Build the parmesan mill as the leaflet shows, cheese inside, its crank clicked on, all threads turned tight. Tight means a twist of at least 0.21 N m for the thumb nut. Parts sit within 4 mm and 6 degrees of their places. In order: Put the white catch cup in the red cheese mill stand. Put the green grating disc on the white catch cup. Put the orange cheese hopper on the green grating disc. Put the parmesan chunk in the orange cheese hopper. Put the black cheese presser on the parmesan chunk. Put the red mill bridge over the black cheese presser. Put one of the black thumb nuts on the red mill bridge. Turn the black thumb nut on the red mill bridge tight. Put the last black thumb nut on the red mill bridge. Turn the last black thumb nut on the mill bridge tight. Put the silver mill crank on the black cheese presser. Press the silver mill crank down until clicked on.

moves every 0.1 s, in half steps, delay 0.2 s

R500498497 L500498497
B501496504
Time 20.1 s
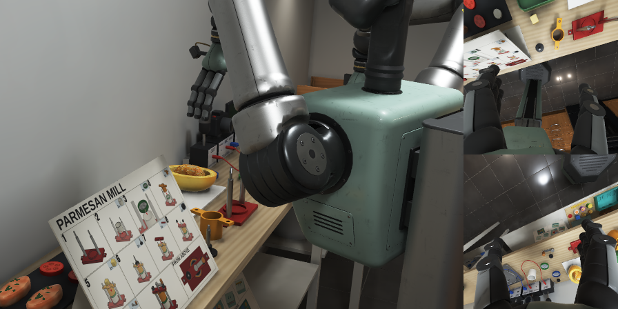C518 R592601662500600500432500427126t500425645i523574647m500574647r477574647e639513605 L495577589500600501568499574126t500576645i523426647m500426647r477426647e495498508

B503487516
B507475531
B510464543
L502502506 B512455552
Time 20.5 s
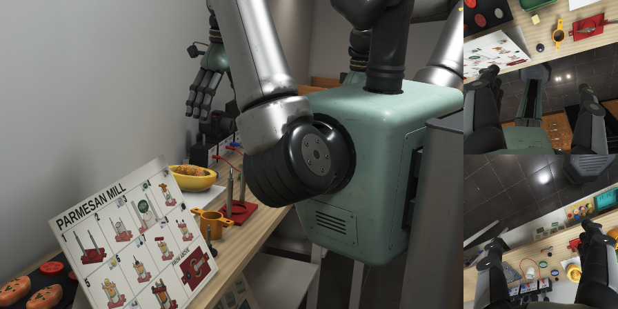C518 R588601665500600500435500424126t500425645i523574647m500574647r477574647e638513609 L494577589500600501565499576126t500576645i523426647m500426647r477426647e496498509

B514451557
B514452557
B513456553
B511463545
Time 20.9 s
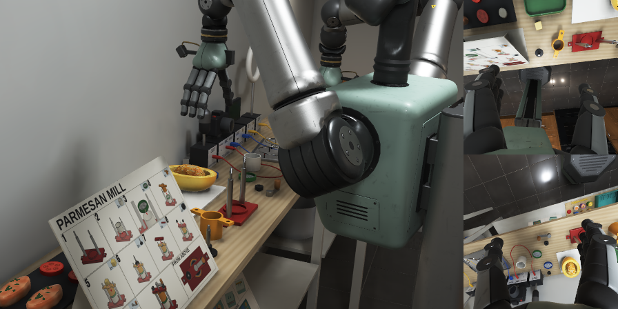C518 R569602686500600499448500415126t500425645i523574647m500574647r477574647e628513635 L489577596500600500552500585126t500576645i523426647m500426647r477426647e503498514

R499492487 B508473534
B504485519
B501493509
B498490513
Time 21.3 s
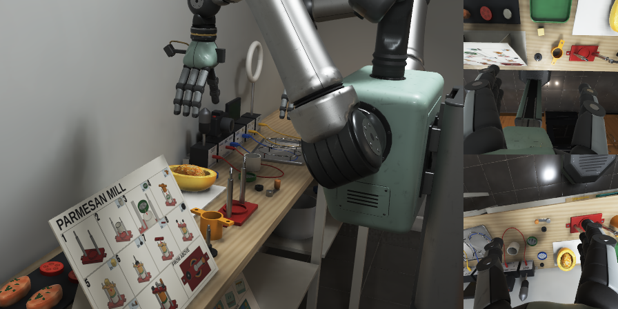C518 R552602697501600500459500409126t500425645i523574647m500574647r477574647e616513657 L483577598500600500541500591126t500576645i523426647m500426647r477426647e509498519

B497478528
B497466543
B497457552
B497451558
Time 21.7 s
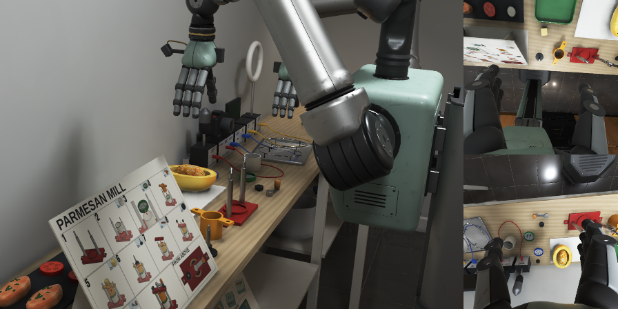C518 R545600698500600501465501406126t500425645i523574647m500574647r477574647e612513664 L482576594500600501535499594126t500576645i523426647m500426647r477426647e512498520

B497449561
B497453558
B497459551
B498469540
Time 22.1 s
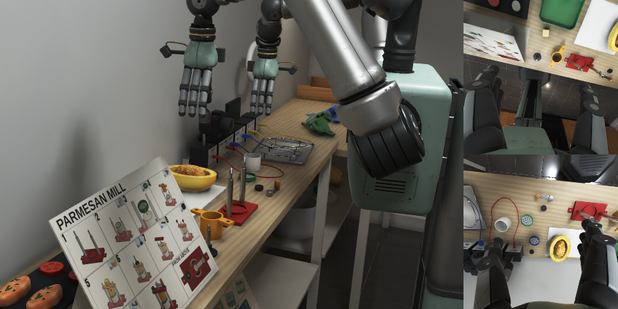C518 R525602711501600499482500402126t500425645i523574647m500574647r477574647e598513685 L482577598500600500518500598126t500576645i523426647m500426647r477426647e525498527

B499480526
B500492511
hold
hold
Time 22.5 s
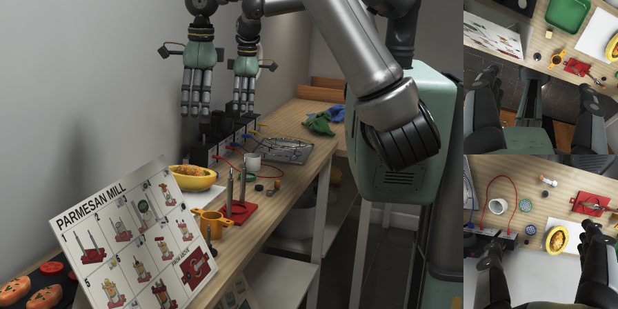C518 R512602713501600500492500400126t500425645i523574647m500574647r477574647e585513697 L482577596500600501507499600126t500576645i523426647m500426647r477426647e532498531

hold
hold
hold
hold
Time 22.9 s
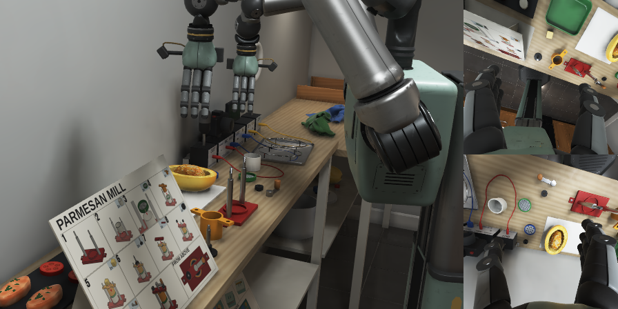C518 R512601712501600500492500400126t500425645i523574647m500574647r477574647e585513698 L482577595500600501507499600126t500576645i523426647m500426647r477426647e533498531

hold
hold
E498500
E484497
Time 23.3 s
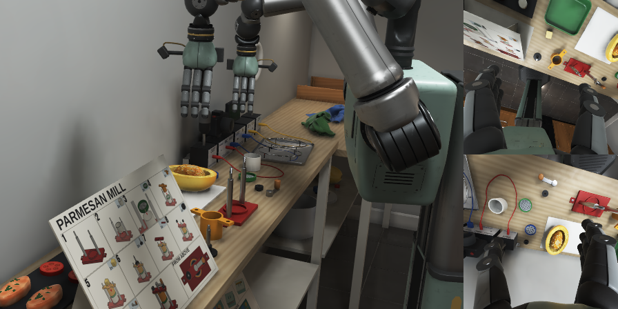C518 R512602713501600500492500400126t500425645i523574647m500574647r477574647e585513698 L482577596500600500507500600126t500576645i523426647m500426647r477426647e533498532

E458492
E425485
E394479
E369475
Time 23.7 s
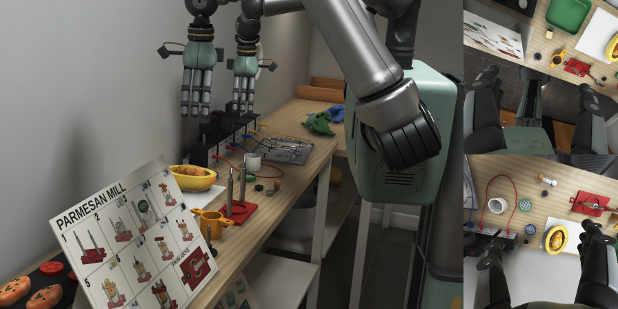C518 R512601713501600500492500400126t500425645i523574647m500574647r477574647e585513698 L482577596500600501507499600126t500576645i523426647m500426647r477426647e533498532

E356472
E355472
E366474
E389478
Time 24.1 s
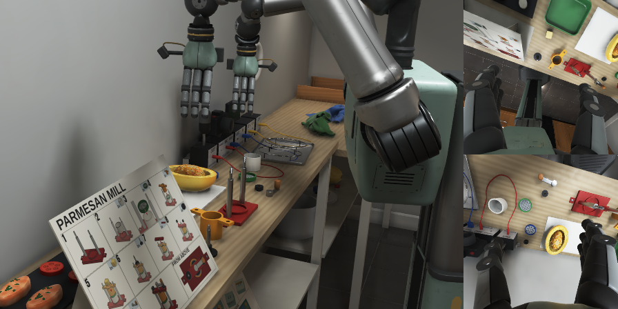C518 R512601713501600500492500400126t500425645i523574647m500574647r477574647e585513698 L482577595500600501507499600126t500576645i523426647m500426647r477426647e533498532

E420484
hold
hold
hold
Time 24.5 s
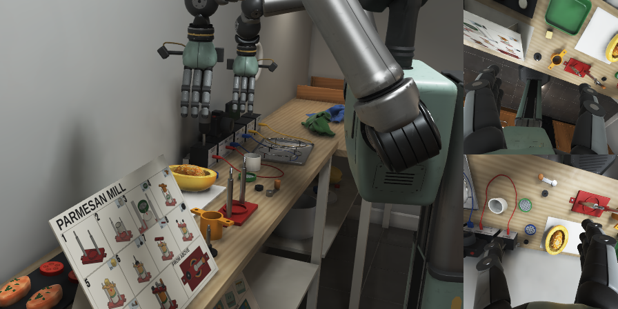C518 R512601713501600500492500400126t500425645i523574647m500574647r477574647e585513698 L482577596500600501507499600126t500576645i523426647m500426647r477426647e533498532

hold
hold
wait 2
R506512511t500502500i500498500m500498500r500498500
R510530531t500506500i500494500m500494500r500494500
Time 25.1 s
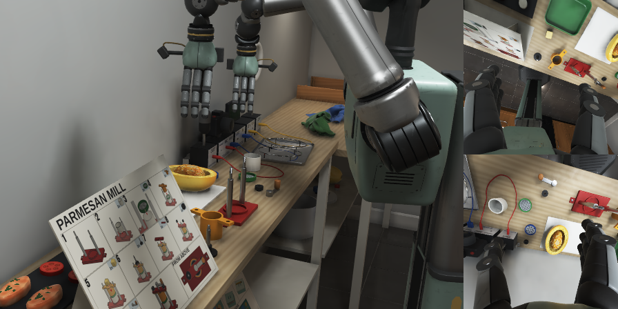C518 R512601713501600500492500400126t500425645i523574647m500574647r477574647e585513698 L482577596500600501507499600126t500576645i523426647m500426647r477426647e533498532

R514550551t500509500i500491500m500491500r500491500
R519562564t500510500i500490500m500490500r500490500
R518568570t500510500i500490500m500490500r500490500
R520570571t500508500i500490500m500490500r500490500
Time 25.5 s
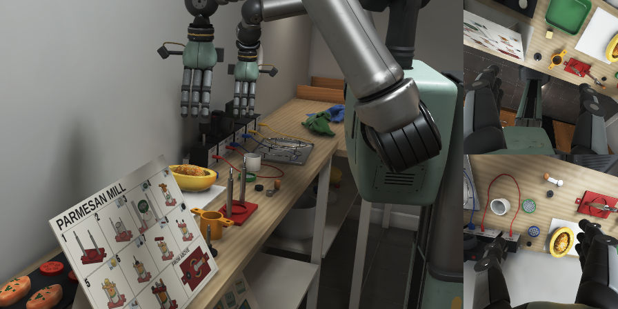C518 R514608719501600500492500400119t500430645i523567647m500567647r477567647e584517701 L482577595500600501507499600126t500576645i523426647m500426647r477426647e533498532

R519568568t500506499i500489499m500489499r500489499
R519568568502498501500t500506499i500490499m500490499r500490499
R520570571t500506500i500496500m500496500r500496500
R520568571t500508499i500497500m500497500r500497500
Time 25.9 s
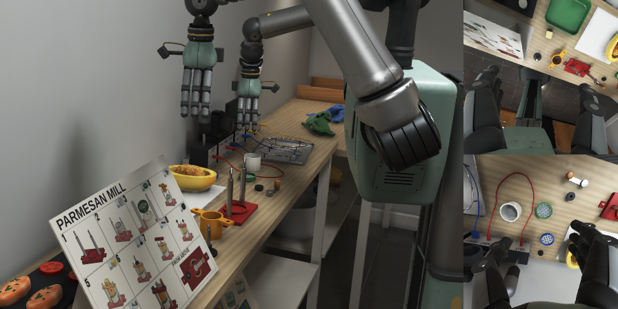C518 R518624735501600499493499400097t500440646i523555647m500555647r477555647e582525706 L482577596500600501507499600126t500576645i523426647m500426647r477426647e533498532

R521568569t500500501i500496500m500496500r500496500
R518566561t500512501i500489500m500489500r500489500
R513554543t500500499i500499500m500499500r500499500
R509540524t500503499
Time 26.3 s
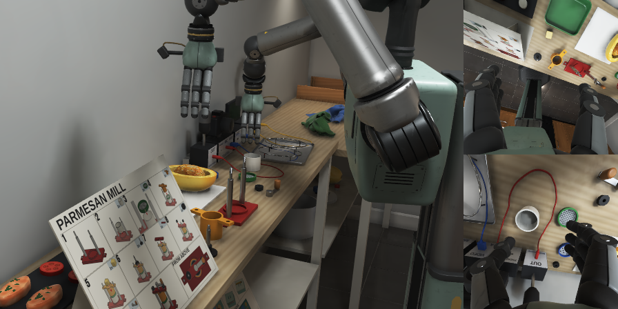C518 R522640752501600499494499400085t500446645i523549646m500549646r477549646e578536711 L482577596500600501507499600126t500576645i523426647m500426647r477426647e533498531

R506520507t500500499
hold
L503498497
hold
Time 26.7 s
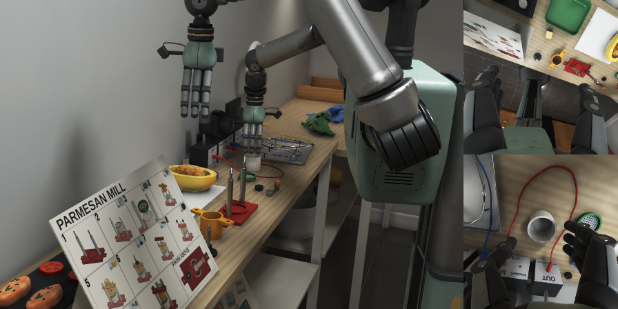C518 R523650759501600500494500400080t500449645i523547646m500547646r477547646e575542713 L482577596500600501507499600126t500576645i523426647m500426647r477426647e533498531

hold
hold
hold
R503494495
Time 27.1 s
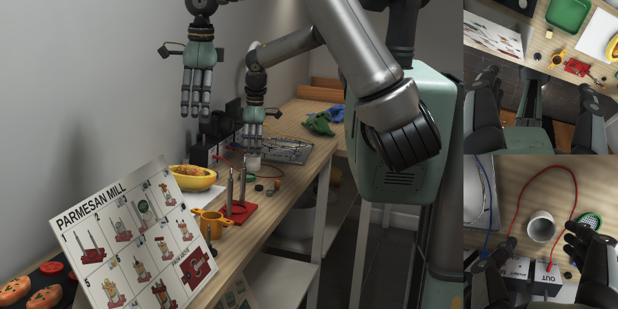C518 R523649758501600500494500400080t500450645i523547646m500547646r477547646e575542713 L482577596500600501507499600126t500576645i523426647m500426647r477426647e533498532

hold
hold
hold
R506512496498500504500
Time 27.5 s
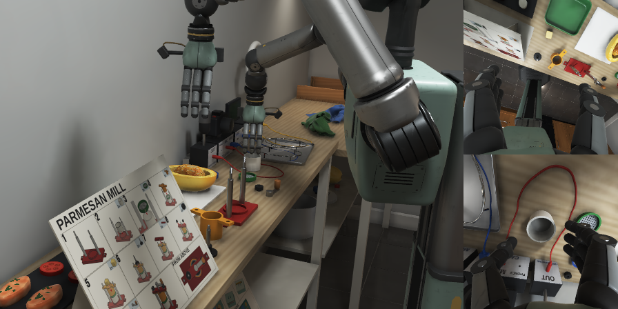C518 R523649758501600500494500400080t500450645i523547646m500547646r477547646e575542713 L482577596500600501507499600126t500576645i523426647m500426647r477426647e533498532

R507526494
R507534494499500502500
R504534495499500502500
R503528497
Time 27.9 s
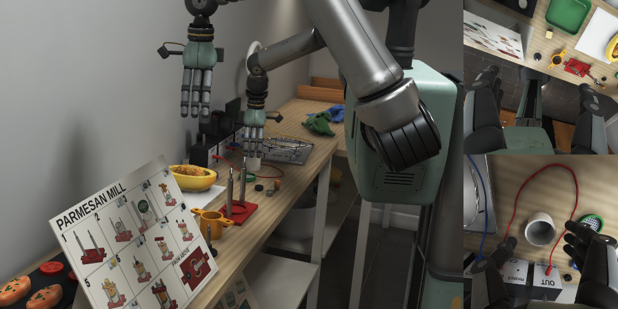C518 R524653758499600499494499400080t500450645i523547646m500547646r477547646e576544714 L482577596500600501507499600126t500576645i523426647m500426647r477426647e533498532

R503518497
R503508497
R502500496
hold
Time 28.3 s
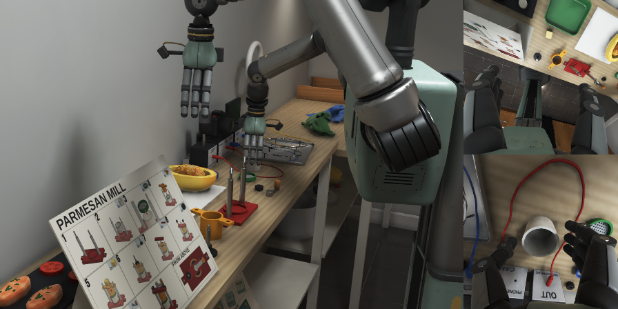C518 R524659758499600498494498400080t500450645i523547646m500547646r477547646e576548715 L482577596500600501507499600126t500576645i523426647m500426647r477426647e533498532

hold
Rt500503500i500498500m500498500r500498500
R503498497t500507500i500494500m500494500r500494500
Rt500510500i500491500m500491500r500491500
Rt500511500i500489500m500489500r500489500
Rt500509500i500489500m500489500r500489500
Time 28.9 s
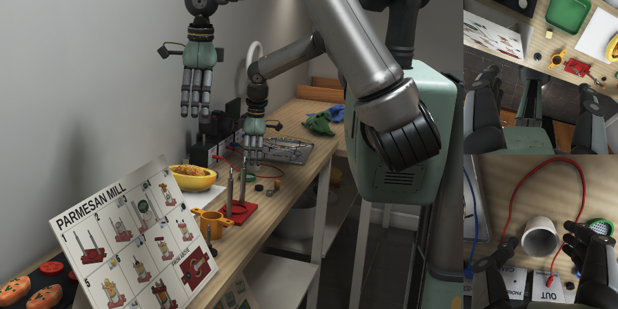C518 R524660758498600499494498400073t500454645i523544646m500544646r477544646e576549715 L482577596500600501507499600126t500576645i523426647m500426647r477426647e533498532

Rt500509500i500489500m500489500r500489500
Rt500499500i500495500m500501500r500495500
Ri500495500m500501500r500495500
Rt500506499i500499500m500496500r500499500
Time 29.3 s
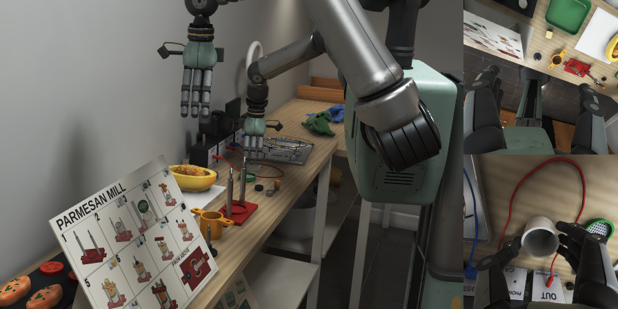C518 R524660758498600499494498400056t500461645i523531646m500535647r477531646e576549715 L482577596500600501507499600126t500576645i523426647m500426647r477426647e533498532

Rt500514498i500496499m500492499r500496499
Rt500520496i500493498m500489498r500493498
Rm500488498
Rt500518496i500492498m500485497r500492498
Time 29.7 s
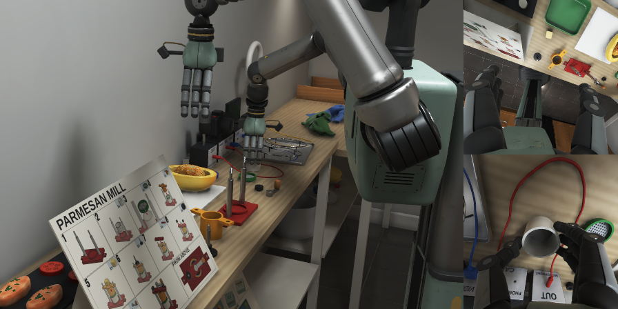C518 R524660758498600499494498400055t500463645i523529646m500536647r477529646e576549715 L482577596500600501507499600126t500576645i523426647m500426647r477426647e533498532

Rr500492499
Rm500485498
Ri500492499r500493499
hold
R503496497
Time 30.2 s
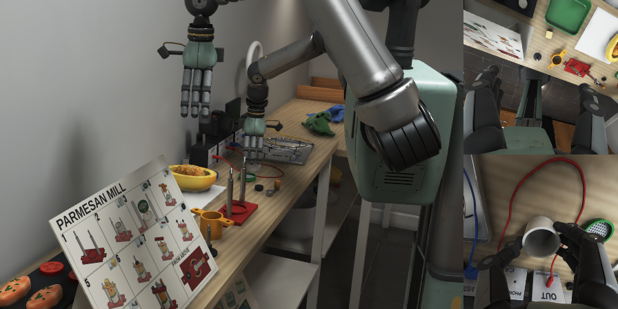C518 R524660758498600499494498400054t500464645i523528646m500536647r477528646e576549715 L482577596500600501507499600126t500576645i523426647m500426647r477426647e533498532

R503484497
R503462497
R503438495
R502418490
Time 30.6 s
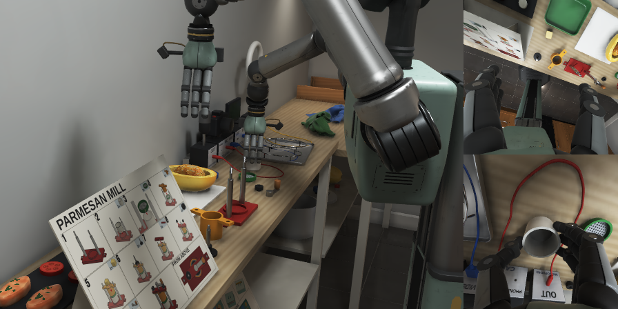C518 R524658758498600499494498400054t500464645i523528646m500536647r477528646e576548715 L482577596500600501507499600126t500576645i523426647m500426647r477426647e533498532

R498412475500496500500
R494416451500488500500
R493430426500482500500
R490446407499480497500e515452478
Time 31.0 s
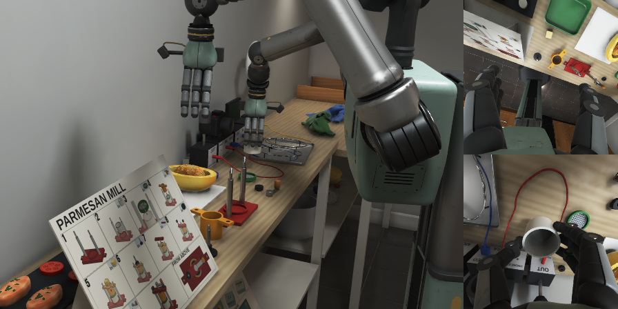C518 R523641754498600499496499400054t500464645i523528646m500536647r477528646e580539712 L482577596500600501507499600126t500576645i523426647m500426647r477426647e533498531

R487458399499478497500e509458480
R486462397498476499500e510466483
R487462395498476499500e510470483
R487462395498476499500e506472483
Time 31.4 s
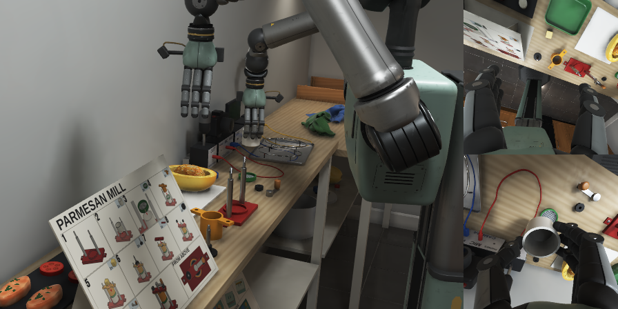C518 R521630734499600499512499401054t500464645i523528646m500536647r477528646e585527708 L482577596500600501507499600126t500576645i523426647m500426647r477426647e533498532

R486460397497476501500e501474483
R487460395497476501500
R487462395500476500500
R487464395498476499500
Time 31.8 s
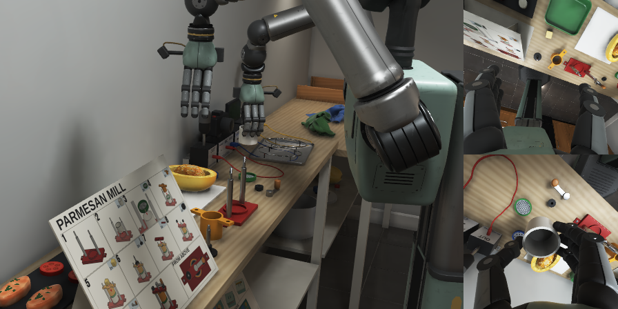C518 R517622711499600498530498405054t500464645i523528646m500536647r477528646e587521704 L482577596500600501507499600126t500576645i523426647m500426647r477426647e533498532

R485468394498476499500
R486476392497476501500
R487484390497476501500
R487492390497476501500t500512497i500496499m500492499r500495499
